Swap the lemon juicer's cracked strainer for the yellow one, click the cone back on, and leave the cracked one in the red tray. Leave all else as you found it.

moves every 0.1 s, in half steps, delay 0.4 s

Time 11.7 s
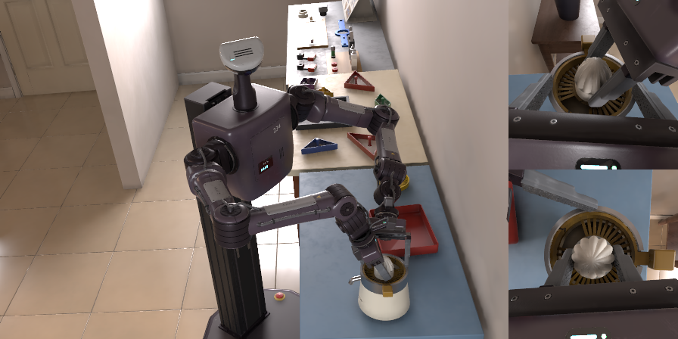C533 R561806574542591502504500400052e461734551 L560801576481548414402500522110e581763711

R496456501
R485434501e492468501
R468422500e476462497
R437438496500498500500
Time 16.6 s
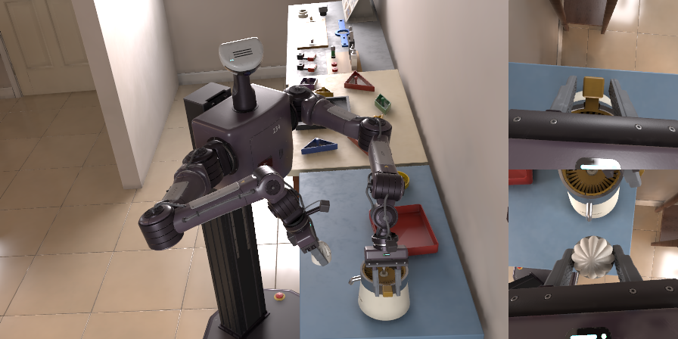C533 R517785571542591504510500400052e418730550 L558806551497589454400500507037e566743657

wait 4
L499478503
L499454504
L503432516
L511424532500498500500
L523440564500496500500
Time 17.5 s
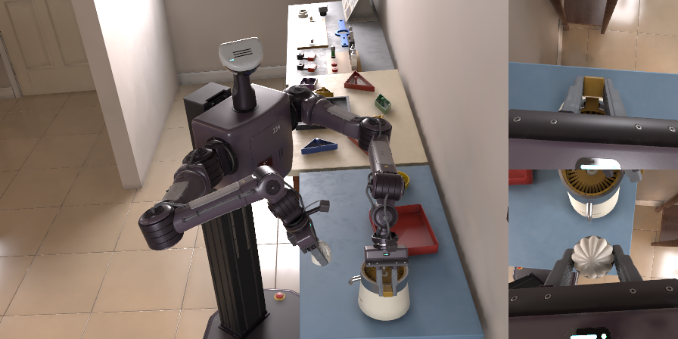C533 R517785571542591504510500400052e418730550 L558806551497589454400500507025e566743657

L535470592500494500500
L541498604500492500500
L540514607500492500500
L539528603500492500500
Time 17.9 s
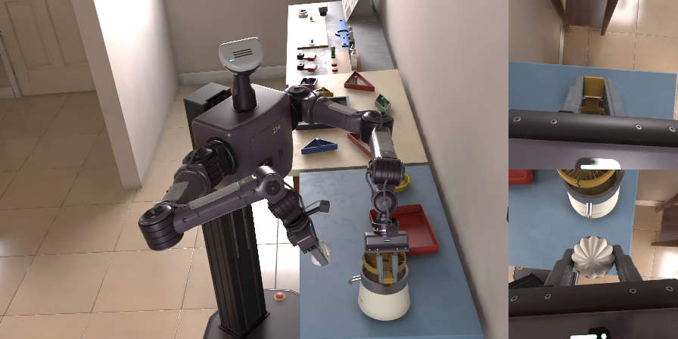C533 R517785571542591504510500401052e418730550 L559794554497589454400500507025e569737660

L535534600501494502500
L535540598501494502500
L537544597500492500500
L537548597500492500500
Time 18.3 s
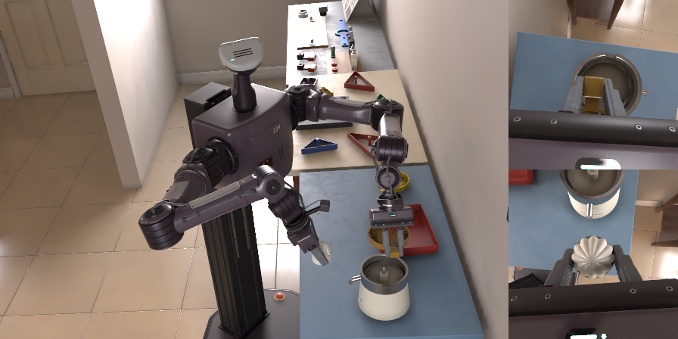C533 R518785572542591504510500401052e418730550 L568792578501588453400501500025e582741684

L536548595500494500500
L535548594502494499500
L535550594502494499500
L535550592500494500500
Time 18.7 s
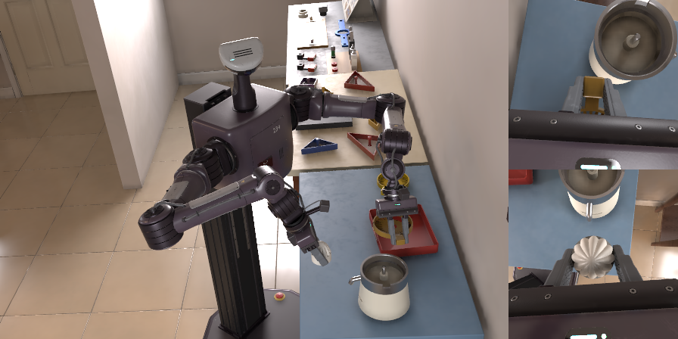C533 R517785571542591504510500401052e418730550 L576801599503588453400500495025e585747707

L531546587500494500500
L525536568500494500500
L515524546
L508512523
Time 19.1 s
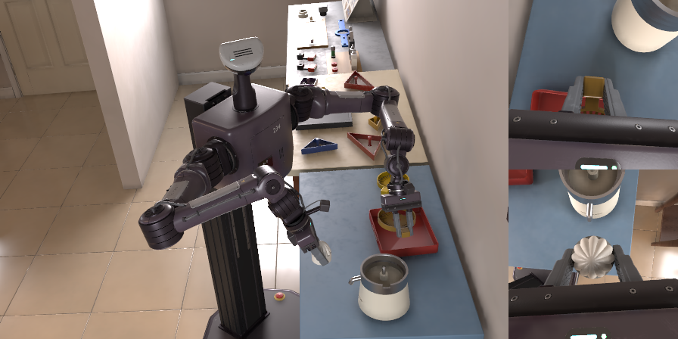C533 R518785572542591504510500401052e418730550 L584811617505589454400501491025e584749722

hold
hold
hold
hold
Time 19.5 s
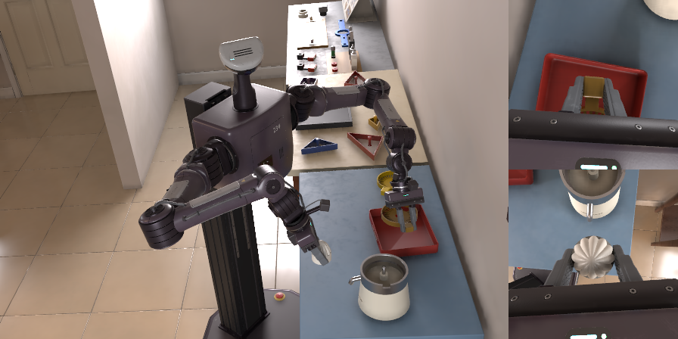C533 R518785572542591504510500400052e418730550 L589819632506589454401500487025e579749737

hold
hold
L497498499
hold
hold
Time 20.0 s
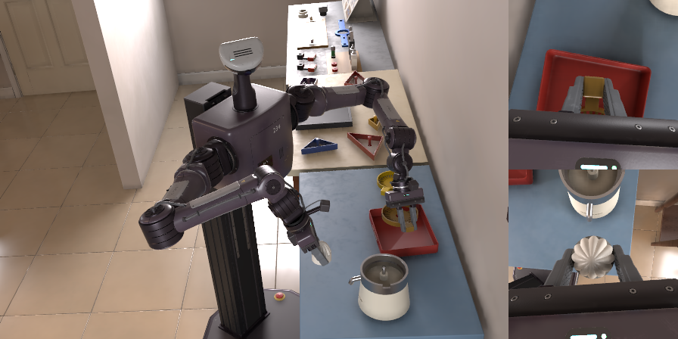C533 R518785572542591504510500400052e418730550 L590820632506589454401500487025e579749738

hold
L499516503500498500500e503500495
L499536503
L500546500
L498550501
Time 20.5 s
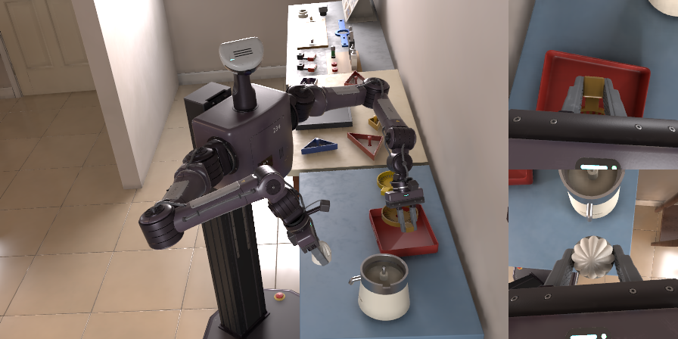C533 R518785572542591504510500400052e418730550 L590820632506589454401500487025e579749737

L498542501
L498528501
L499514503
hold
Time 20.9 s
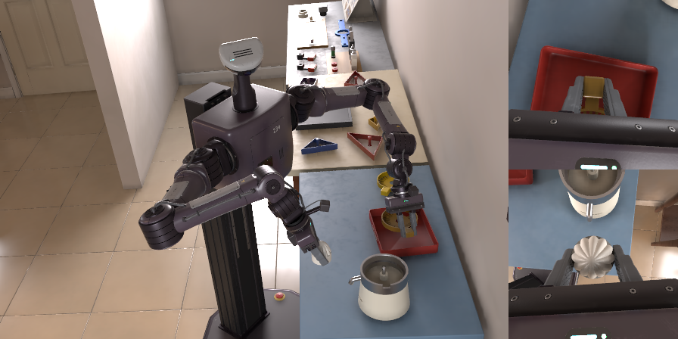C533 R518785572542591504510500400052e418730550 L590827632507589454401500486025e579751737

hold
hold
L498500501500500500515
hold
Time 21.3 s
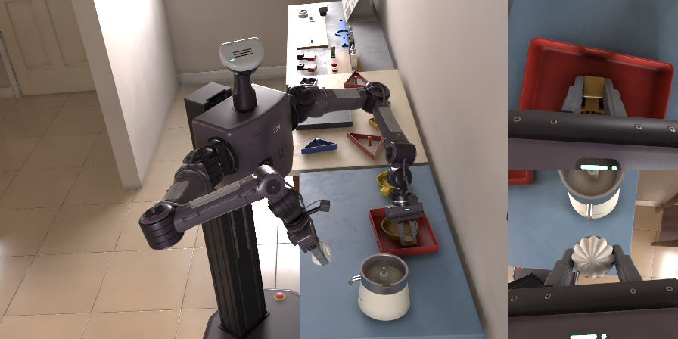C533 R518785572542591504510500401052e418730550 L590834632507589454401500486025e579753736

hold
hold
hold
hold
hold
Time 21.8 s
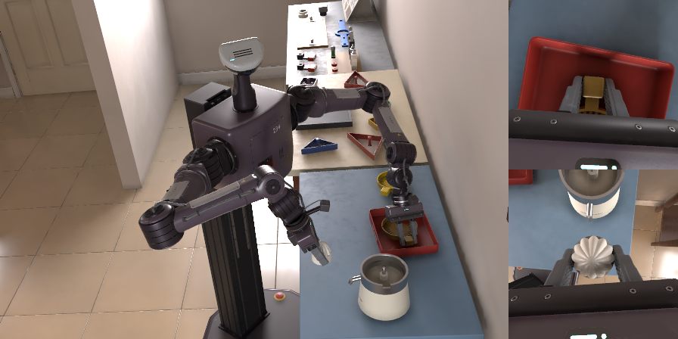C533 R518785572542591504510500400052e418730550 L590834632506589454401500486040e579753736

hold
L498478501500500500514
L499456503
L499436509500502500500
L495424523500506500500
L494434552502514499500
L493456580503520501500
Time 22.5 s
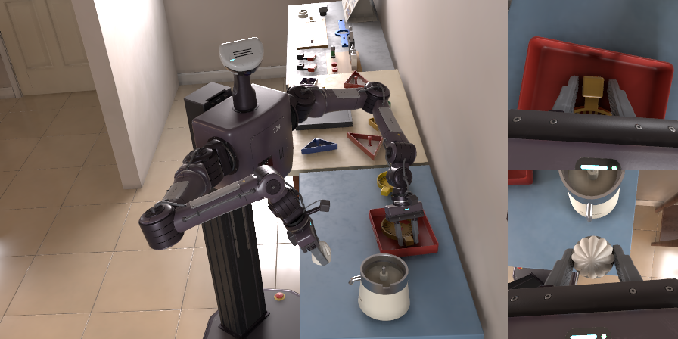C533 R518785572542591504510500400052e418730550 L590832632506589454401500486040e579753736

L490478596503524501500
L489492601502526499500
L489500601503528501500
L489502601503528501500
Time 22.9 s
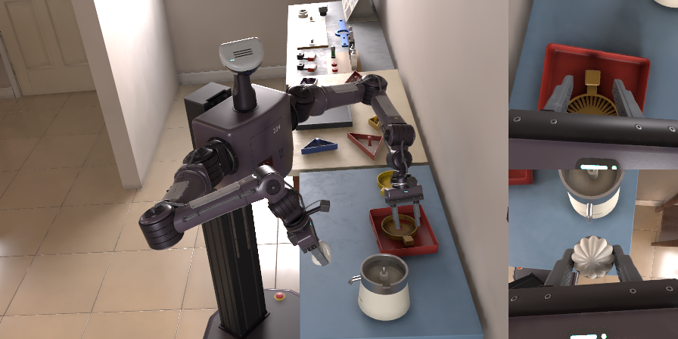C533 R518785571542591504510500401052e418730550 L589818638504589455400500491054e577747743

L489502601502528499500
L491502600502526499500
L489502601503526501500
L490502602504526501500
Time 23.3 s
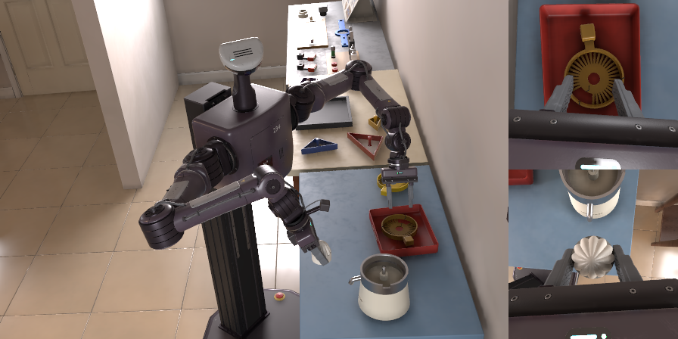C533 R518785572542591504510500401052e418730550 L587815659495590456401500511054e566739759

L492500597504526499500
L492500589502524499500e465486520
L491500568502520499500
L494500546502514499500
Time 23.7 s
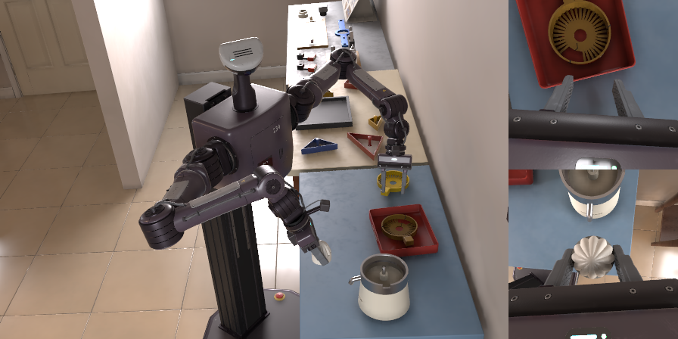C533 R518785572542591504510500400052e418730550 L585816681487590459405500531054e554732769

L496500525
hold
hold
hold
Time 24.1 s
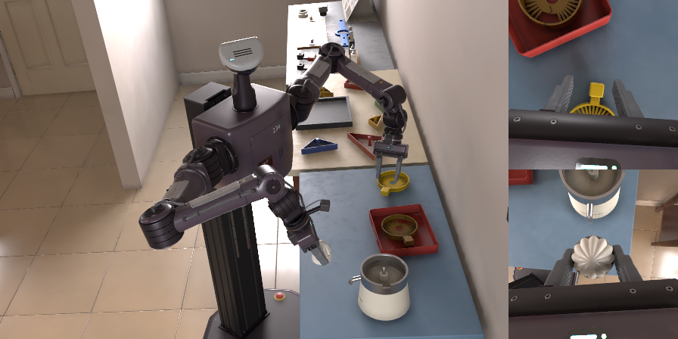C533 R518785572542591504510500401052e418730550 L584816700481591463412500547054e545728774

hold
L497514499
L497530497
L495546497
